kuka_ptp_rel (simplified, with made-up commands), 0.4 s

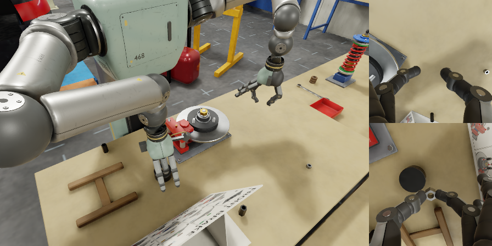R joints 95 34 -111 140 -72 -15 -142, 320 -123 119, 4 7 -100, 91 -42 1, 11, tips 0 -15 144, 23 78 145, 0 14 146, -23 79 145. L joints 126 69 -130 133 -79 4 -7, 377 343 193, 0 2 -100, 92 40 0, 31, tips 0 25 145, 23 -102 129, 0 -23 147, -23 -103 129. Torso joints 797. Base. Camera 686 -373 707, -54 50 -67, 67 74 1

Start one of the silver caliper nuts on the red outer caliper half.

R: PTP_REL {A1 4.32, A2 -20.70, A3 3.65, A4 -1.23, A5 1.85, A6 5.70, A7 -7.02}
R: GRIP(0.0)
L: PTP_REL {A1 0.09, A2 -0.10, A3 0.09, A4 0.06, A5 -0.08, A6 0.15, A7 0.14}
L: GRIP(31.0)
SET_torso({t1 -0.8})
